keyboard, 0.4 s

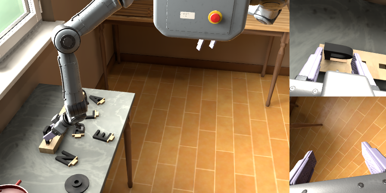R 337 934 1704, -27 96 5, 80 19 57, 94. L -451 1070 1147, -71 68 14, 19 0 98, 61. Base. Camera 1961, -1 60 80, 100 1 0

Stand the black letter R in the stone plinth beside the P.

L> d5 r2 s1 x2
